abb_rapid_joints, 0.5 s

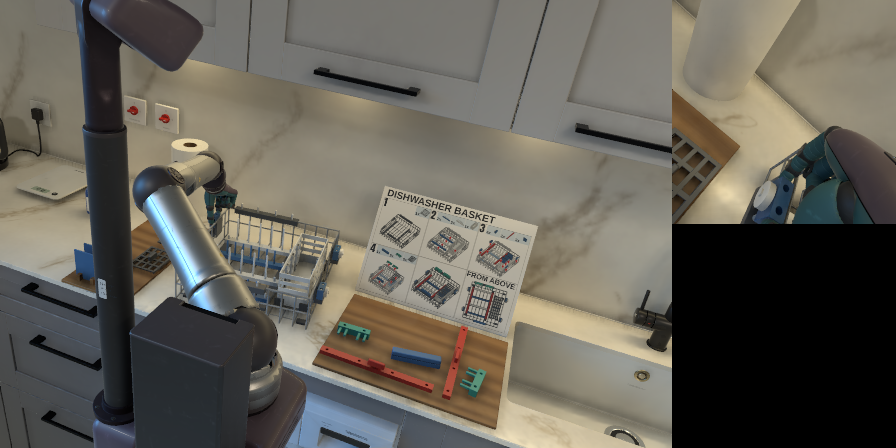R joints -58 67 -54 56 45 39 10, 671 398 105, 0 2 -100, 99 14 1, 22, tips 15 22 124, 15 71 126, 7 45 63, -10 43 56, -22 41 51. Torso joints 785. Base. Camera -625 -316 900, 85 23 -47, 33 -94 13
MoveAbsJ [-58.4,67.0,-53.7,56.4,45.1,38.9,9.7], vmax, fine, tool0;
g_MoveTo 21.6;
Set_thumb [15.2,21.6,124.4];
Set_index [14.9,71.3,125.6];
Set_middle [6.6,45.2,62.6];
Set_ring [-10.5,43.4,55.7];
Set_little [-22.0,41.4,51.0];
Set_torso [784.9];
Set_base [0.0,0.0,0.0];

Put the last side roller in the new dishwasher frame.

MoveAbsJ [-58.3,68.0,-53.0,56.7,45.3,37.2,9.2], vmax, fine, tool0;
g_MoveTo 6.7;
Set_thumb [16.0,36.6,121.5];
Set_index [17.3,56.0,121.5];
Set_middle [6.6,44.4,63.3];
Set_ring [-10.2,42.8,55.8];
Set_little [-21.3,40.4,51.9];
Set_base [0.0,0.2,0.0];
